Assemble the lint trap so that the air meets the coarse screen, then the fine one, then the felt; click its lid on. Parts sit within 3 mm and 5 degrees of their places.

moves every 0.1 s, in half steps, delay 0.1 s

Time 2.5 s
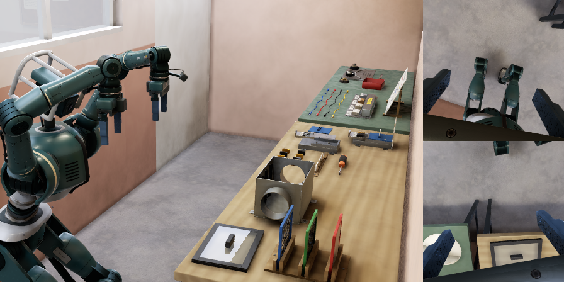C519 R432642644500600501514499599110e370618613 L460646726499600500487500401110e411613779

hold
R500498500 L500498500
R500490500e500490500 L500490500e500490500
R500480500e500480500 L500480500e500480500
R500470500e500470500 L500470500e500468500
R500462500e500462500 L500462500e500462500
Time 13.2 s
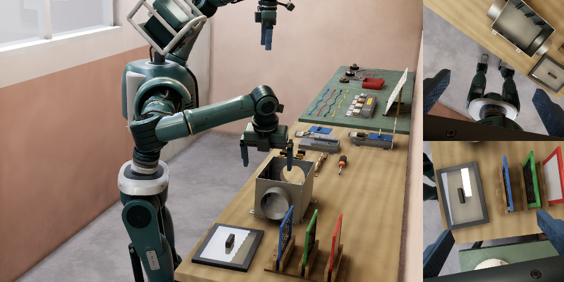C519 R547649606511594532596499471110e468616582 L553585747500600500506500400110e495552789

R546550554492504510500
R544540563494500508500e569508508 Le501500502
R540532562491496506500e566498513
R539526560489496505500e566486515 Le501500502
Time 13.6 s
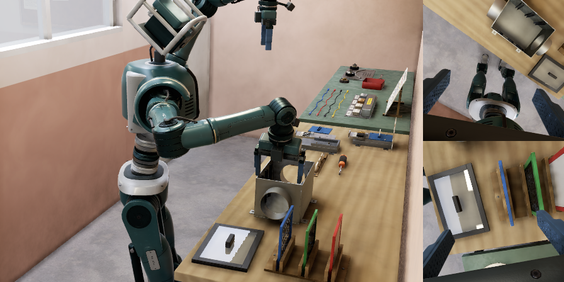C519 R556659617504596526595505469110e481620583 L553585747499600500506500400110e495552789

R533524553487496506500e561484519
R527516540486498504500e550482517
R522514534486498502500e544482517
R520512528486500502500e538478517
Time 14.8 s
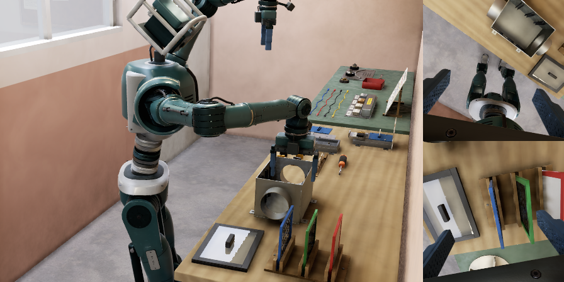C519 R568666634500600501596500471110e505609592 L553585747499600500506500400110e495552790

hold
hold
hold
R498516492500500500460
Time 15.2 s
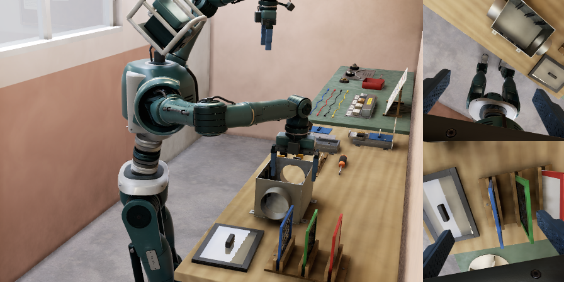C519 R568666634500600500596500471110e506608592 L553585747499600500506500400110e495552790

R495538483500502500460
R490564472500502500460
R488580464500502500460
R488592462500504500460
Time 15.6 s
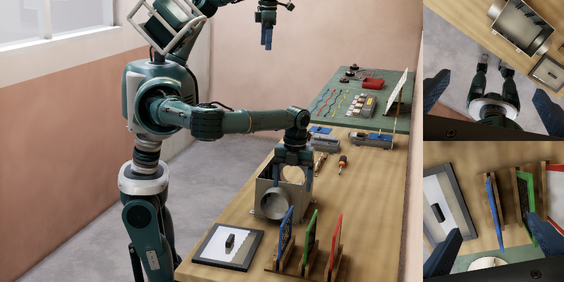C519 R567678629499600500595501469078e503613590 L553585747499600500506500400110e495552790

R489596466500504500460
R492586477500502500467
R497572488500502500464e507514502
R499552496e510504506
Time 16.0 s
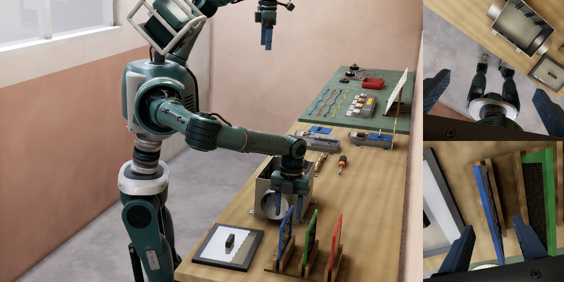C519 R565697623499600500594501467042e502618589 L553585747499600500506500400110e495552790

R499536498
R500516500
R500504500
hold
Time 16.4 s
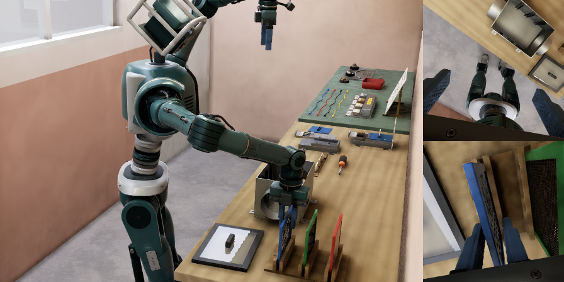C519 R564702623499600500594501467024e503618590 L553585747499600500506500400110e495553789

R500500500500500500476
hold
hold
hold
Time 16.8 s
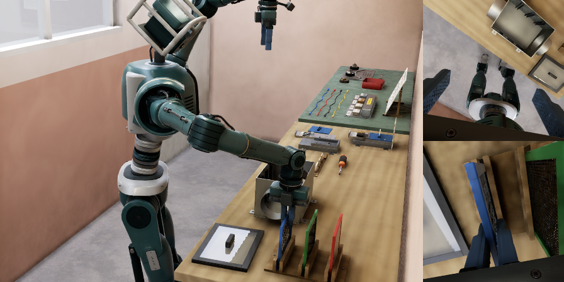C519 R564702623499600500594501467007e503618590 L553585747499600500506500400110e495553789

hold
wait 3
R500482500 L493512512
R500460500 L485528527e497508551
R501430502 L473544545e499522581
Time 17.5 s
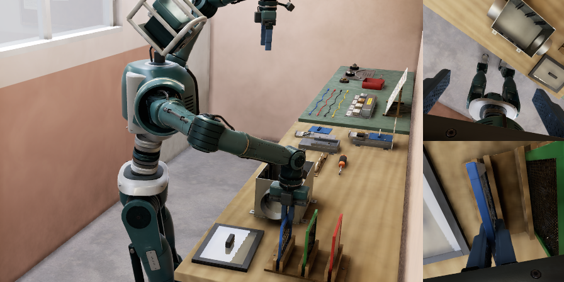C519 R565699623499600500594501467007e502617590 L552587748499600500506500400110e495553794

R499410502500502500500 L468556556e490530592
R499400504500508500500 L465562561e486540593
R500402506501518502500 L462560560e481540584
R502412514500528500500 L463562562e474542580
